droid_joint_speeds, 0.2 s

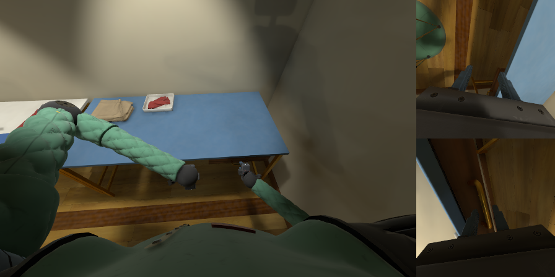R joints -10 36 -32 105 -21 -40 -29, 589 -277 739, 79 0 -62, -62 0 -79, 32. L joints 75 31 -126 135 30 -80 29, 437 63 939, 34 0 -94, 94 0 34, 58. Torso joints 916. Base. Camera 136 -6 1668, 61 -4 -79, -6 -100 0

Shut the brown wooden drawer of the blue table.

[-0.20, 0.17, 0.03, 0.38, 0.10, -0.22, -0.01, 0.61, 0.00, 0.00, 0.00, 0.00, 0.00, 0.00, 0.00, 0.47, 0.000, 0.000, 0.000, 0.00]
